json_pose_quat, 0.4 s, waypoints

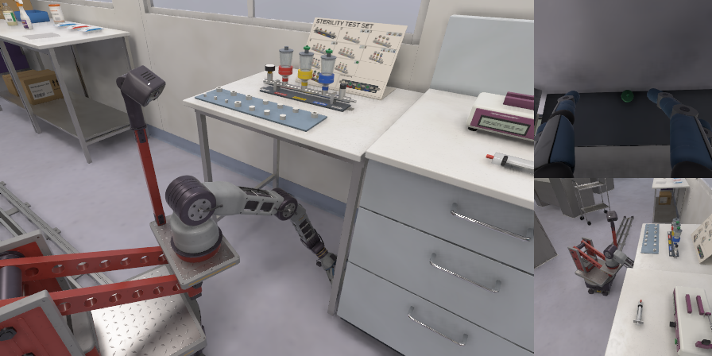R 927 -153 44, 28 -78 -56, 94 33 0, 97, tips 18 -70 149, 18 43 151, -18 102 129, -18 -102 129. Base. Camera 38 -804 1316, 46 70 -55, 84 -55 0
{"arm": {"position": [0.927, -0.153, 0.044], "rotation": [0.383, 0.511, 0.720, -0.270], "gripper": 0.097, "thumb": [0.018, -0.070, 0.149], "index": [0.018, 0.043, 0.151], "middle": [-0.018, 0.102, 0.129], "ring": [-0.018, -0.102, 0.129]}, "base": [0.000, 0.000, 0.000]}

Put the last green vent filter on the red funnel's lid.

{"arm": {"position": [0.933, -0.162, 0.043], "rotation": [0.380, 0.514, 0.722, -0.265], "gripper": 0.096, "thumb": [0.018, -0.071, 0.149], "index": [0.018, 0.041, 0.150], "middle": [-0.018, 0.102, 0.128], "ring": [-0.018, -0.102, 0.128]}, "base": [0.000, 0.000, -0.001]}
